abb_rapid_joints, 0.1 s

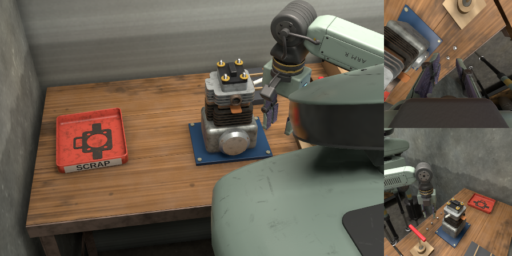R joints 80 113 -69 116 -60 97 -84, 599 -99 146, 1 0 -100, -81 -59 -1, 36. Torso joints 606. Base. Camera -133 288 846, 73 -19 -66, -26 -97 -2
MoveAbsJ [80.1,113.1,-68.7,116.0,-60.1,97.1,-84.0], vmax, fine, tool0;
g_MoveTo 35.8;
Set_torso [606.2];
Set_base [0.0,0.0,0.0];

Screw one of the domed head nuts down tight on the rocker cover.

MoveAbsJ [83.5,110.2,-72.6,122.2,-63.8,93.0,-73.6], vmax, fine, tool0;
Set_torso [604.7];
